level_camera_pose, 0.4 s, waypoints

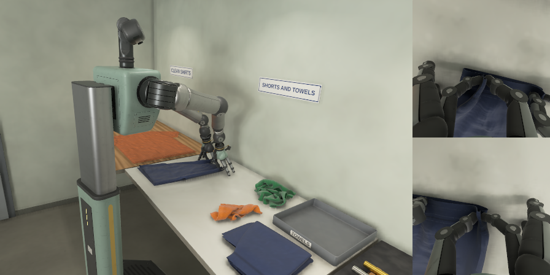R 129 702 1602, 12 97 20, 74 5 -67, 3, tips 0 -15 144, 23 87 141, 0 6 143, -23 85 142. L 60 703 1714, 20 97 13, 71 -5 -70, 1, tips 0 14 143, 23 -88 141, 0 -4 141, -23 -89 140. Base. Camera 722, 1 30 95, 100 -5 0
R532675650512597520574505433003t500500500i500500500m500500500r500500500 L515676679520597513571495430001t500500500i500500500m500500500r500500500 B500500500

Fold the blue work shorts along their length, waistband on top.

R532676650512597520574504433000t500516494i500496502m500484492r500495503 L515676678519597513571496430000t500485494i500507503m500514493r500499500
